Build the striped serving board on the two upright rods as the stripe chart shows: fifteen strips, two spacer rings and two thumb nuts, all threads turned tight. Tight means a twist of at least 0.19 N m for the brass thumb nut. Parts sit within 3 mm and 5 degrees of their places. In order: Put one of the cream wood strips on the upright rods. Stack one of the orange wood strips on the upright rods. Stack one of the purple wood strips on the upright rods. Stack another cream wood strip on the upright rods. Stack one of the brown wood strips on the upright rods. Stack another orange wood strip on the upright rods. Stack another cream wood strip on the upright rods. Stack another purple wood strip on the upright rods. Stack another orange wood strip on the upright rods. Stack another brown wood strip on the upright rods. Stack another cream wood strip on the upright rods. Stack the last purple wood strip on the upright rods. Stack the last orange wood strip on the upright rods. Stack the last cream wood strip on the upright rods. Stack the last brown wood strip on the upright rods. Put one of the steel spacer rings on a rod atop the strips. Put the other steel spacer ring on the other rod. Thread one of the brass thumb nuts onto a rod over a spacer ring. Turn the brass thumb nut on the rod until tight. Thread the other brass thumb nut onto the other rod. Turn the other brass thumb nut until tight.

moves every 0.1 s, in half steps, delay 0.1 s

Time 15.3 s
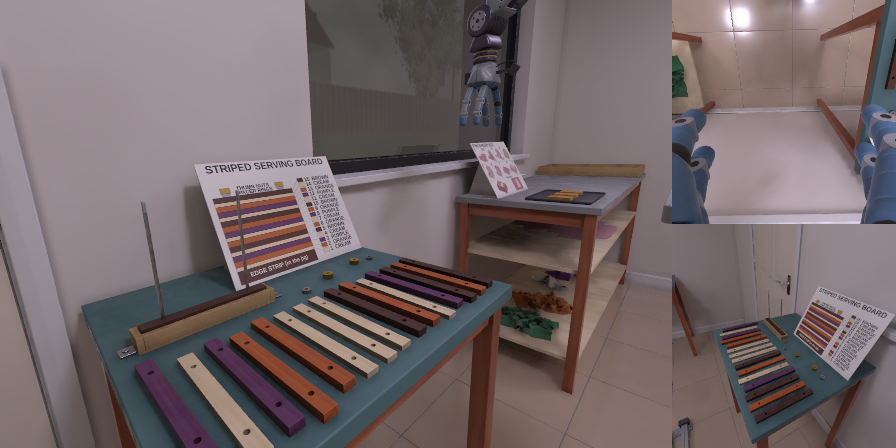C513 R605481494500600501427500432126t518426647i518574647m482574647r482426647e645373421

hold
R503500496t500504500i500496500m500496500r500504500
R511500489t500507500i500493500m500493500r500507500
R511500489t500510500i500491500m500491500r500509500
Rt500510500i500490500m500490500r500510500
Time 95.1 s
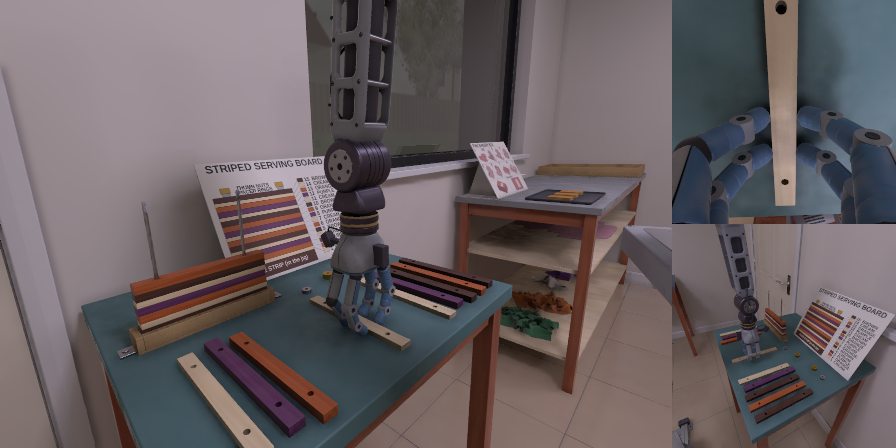C513 R508564374500600500574500567021t518482646i518519646m482518647r482482647e522409360

Rt500506498i500490497m500488496r500511496
Rt500514495i500480492m500479491r500521491
Rt500518492i500475488m500474487r500527487
hold
Rt500516493
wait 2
R500480500
R496456501500498500500
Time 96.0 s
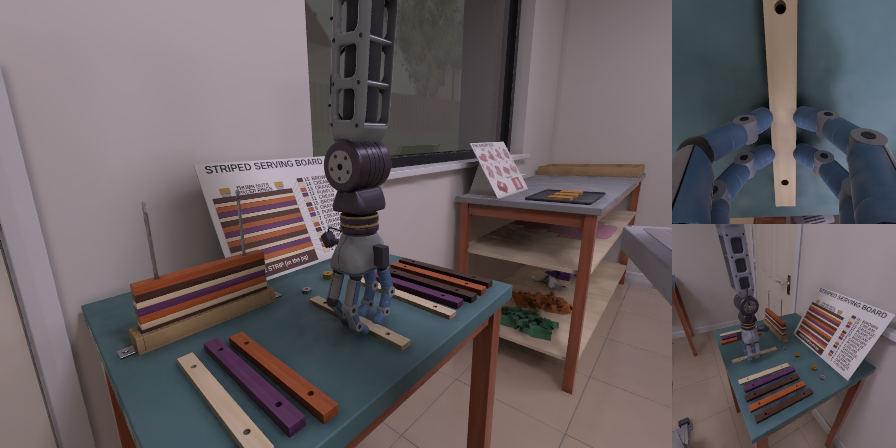C513 R508564374500600500574500567016t518484646i518516646m482516646r482484646e522409360

R480430505500486500500
R465418507498470500500
R447414511498454500500
R431418515500444500500
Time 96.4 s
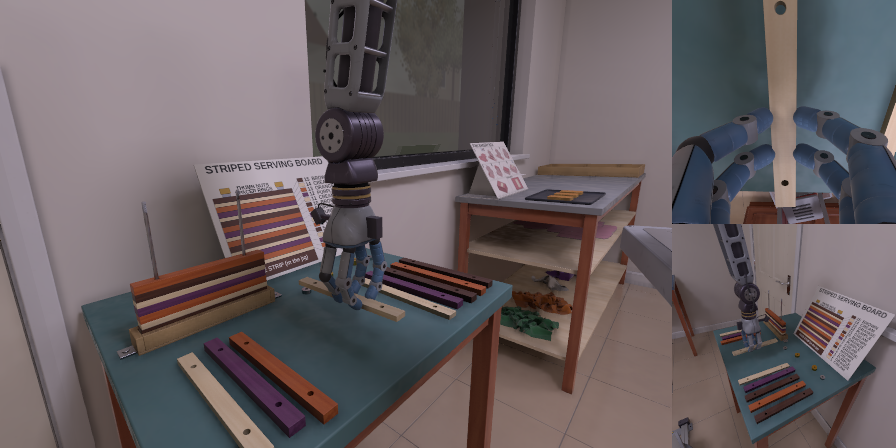C513 R505551375500600500567500575016t518484646i518516646m482516646r482484646e526399354

R425420516500440500500
R427418516500440500500
R427418516500440500500
R425420514498440500500
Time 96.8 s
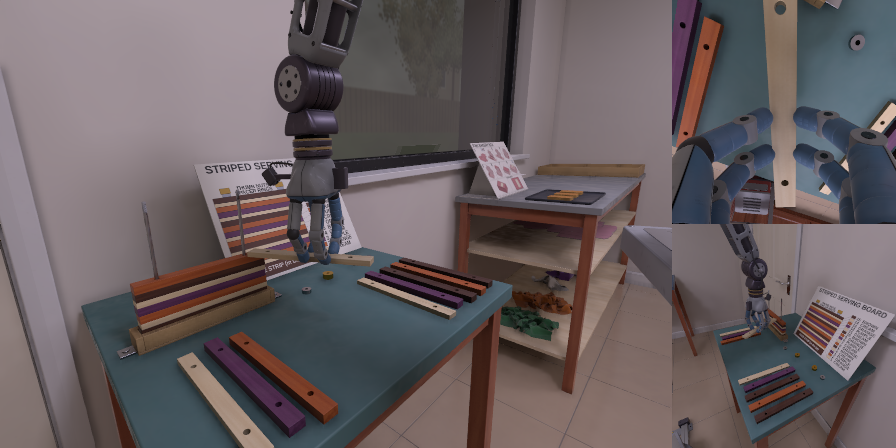C513 R490534378500600500530500596016t518484646i518516646m482516646r482484646e528391345

R425420516498440500500
R425420516500440500500
R425420516500440500500
R423422516500440500500
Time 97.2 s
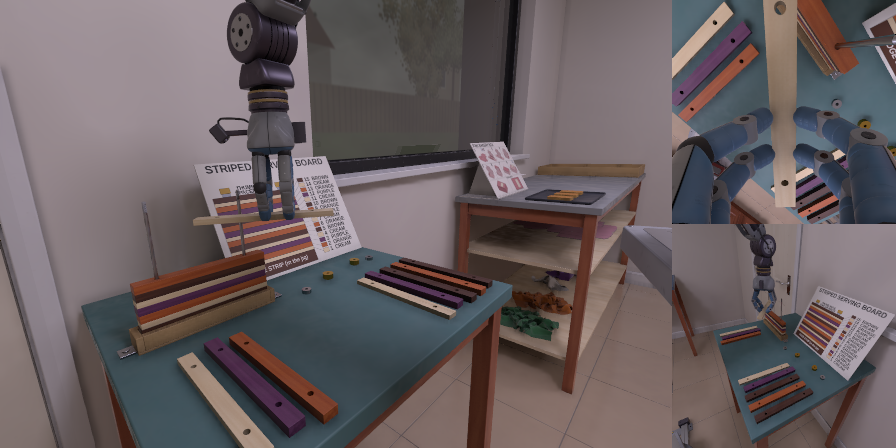C513 R474516381500600500485500599016t518484646i518516646m482516646r482484646e528389340

R417432517498440502500
R412448518498442502500
R414480517500452500500
R425508516500466500500
